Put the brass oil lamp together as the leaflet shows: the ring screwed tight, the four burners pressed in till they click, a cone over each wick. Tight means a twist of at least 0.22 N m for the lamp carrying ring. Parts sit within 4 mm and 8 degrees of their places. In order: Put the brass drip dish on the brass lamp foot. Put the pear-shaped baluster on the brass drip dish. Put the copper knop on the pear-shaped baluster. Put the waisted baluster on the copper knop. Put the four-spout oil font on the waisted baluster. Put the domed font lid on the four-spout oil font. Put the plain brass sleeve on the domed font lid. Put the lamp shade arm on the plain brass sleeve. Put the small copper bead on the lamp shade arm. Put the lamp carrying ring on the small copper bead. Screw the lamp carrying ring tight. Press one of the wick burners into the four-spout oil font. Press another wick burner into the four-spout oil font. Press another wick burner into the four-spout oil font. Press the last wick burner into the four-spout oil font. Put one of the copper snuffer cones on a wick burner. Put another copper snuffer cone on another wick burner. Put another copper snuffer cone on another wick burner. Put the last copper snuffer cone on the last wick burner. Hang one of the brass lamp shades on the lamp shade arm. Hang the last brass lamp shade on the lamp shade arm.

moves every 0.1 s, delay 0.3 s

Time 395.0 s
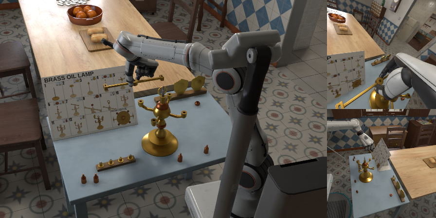C538 R483718585486598510555499584012t521543676i522588678m509564589r486561579l468560572e560648489

R547484481500497499500
R544494486499498499500
R539503491499498499500
R528509495
R515509498500500499500
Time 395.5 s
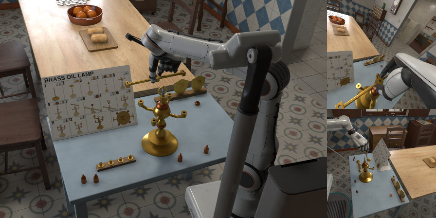C538 R507707575485598510551499586012t521543676i522588678m509564589r486561579l468560572e582641474

R505505500
hold
R501499500
hold
hold
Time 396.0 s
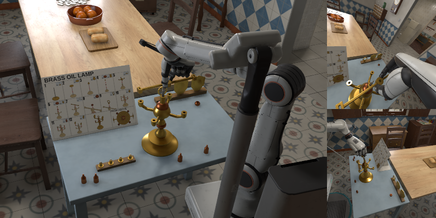C538 R516711572486598510549499587012t521543676i522588678m509564589r486561579l468560572e591641466

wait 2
R496500503501499501500
R491501507502499501500
R491504507502499501500
R494505505502500501500
R498503502
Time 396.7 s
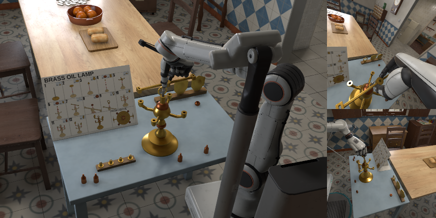C538 R515712574485598510549498587012t521543676i522588678m509564589r486561579l468560572e590641467

hold
hold
hold
R501500499
R501502499
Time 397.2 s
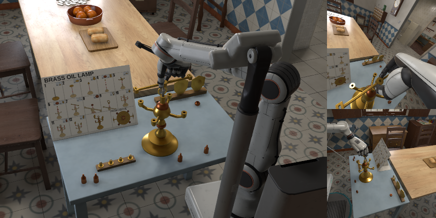C538 R512714576485598512549497587012t521543676i522588678m509564589r486561579l468560572e588641469

R501503500
R501504500
R502504500
R502504499
R501503499
R501503499
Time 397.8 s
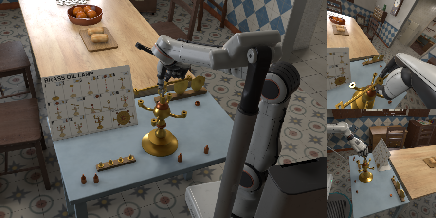C538 R512715576485598512549497587012t521543676i522588678m509564589r486561579l468560572e588641469

R501504500
R501504500t500513497
R501503500
R501503499
R502503499
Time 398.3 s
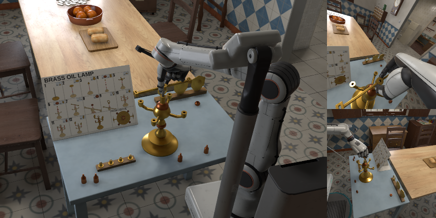C538 R512718576485598512549497587012t521543676i522588678m509564589r486561579l468560572e587641469

R502504500
hold
R501501500
hold
hold
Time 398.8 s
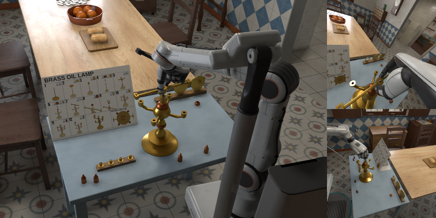C538 R512721576485598512549496587012t520543676i522588678m509564589r486561579l468560572e587641470

hold
R502505499500500501500
R502512499
R502513499
R502510499
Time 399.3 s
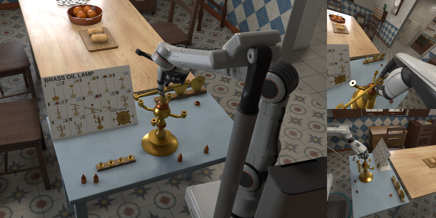C538 R512721576485598512549497587012t520543676i522588678m509564589r486561579l468560572e587641470

R502506499
R502504499
hold
hold
hold
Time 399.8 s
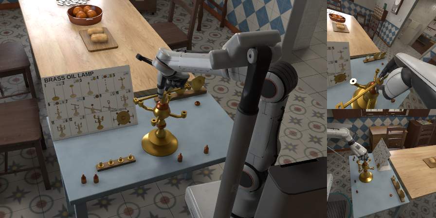C538 R512727576484598513549497587012t521543676i522588678m509564589r486561579l468560572e586641470

R502500499t500507498i501493498
Rt499500500i500499500
R502499499t500499500i500501500
R503497498t500498500i500501500
R507490496t500498500i500502500
R512481495t500497500i500502500
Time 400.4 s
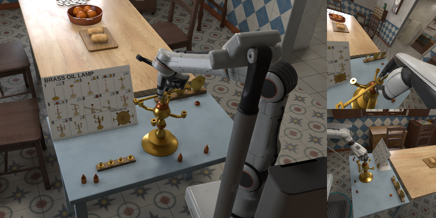C538 R512728576484598513549497587014t521542676i522589678m509564589r486561579l468560572e586641470

R519473497500502501500t500492500i499509500m500498506r500498505l501498504
R524469503500506502500m500499506l500499505
R529471515500511502500i500506500m499499511r500497509l501497508
R531476527500515501500m499500506r500499506l500499505
R529488538500517500500t501500500m500501505r500500505
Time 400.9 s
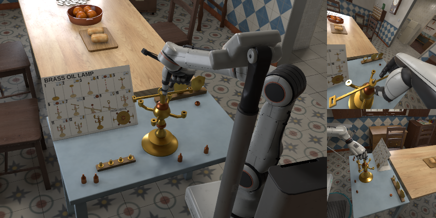C538 R519719574483598513551497586023t521535676i521597678m509563593r486560582l469558574e591641466

R524500544499517499500m500500503r500500503l501500502
R521512546498516498500m500500503r500500503l501500502
R519521545498513498500m500500503r500500503l501500502
R518529542499509498500m500500503r500499502l500500502
R517533537500506499500
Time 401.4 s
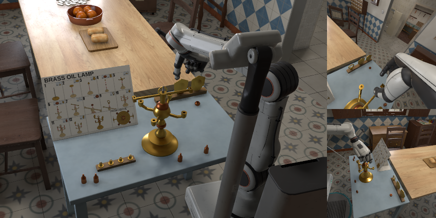C538 R534711591485598516573500569027t521533676i522601678m509562602r486558591l469557581e586641471

R516537533501504499500r500499501l501499501
R515538531502503500500l501499501
R514538531502502500500
R515538531501502500500
R515538531501502500500
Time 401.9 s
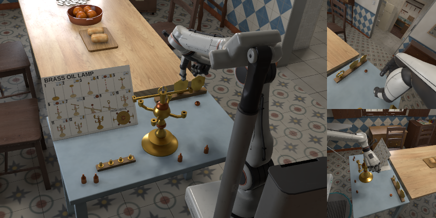C538 R544729612489598515581500559027t521533676i522601678m509562605r486557594l470556584e576644489

R515539531501502500500
R515539531501503500500
R515538530
R515538530501502499500
R515539531501502499500
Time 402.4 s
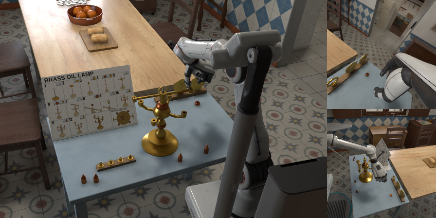C538 R552750629489598515583501556027t521533676i522601678m509562605r486557594l470556584e572651506

R514540532501502500500
R514539530501502500500
R510538523501502500500
R505534516
R502524509
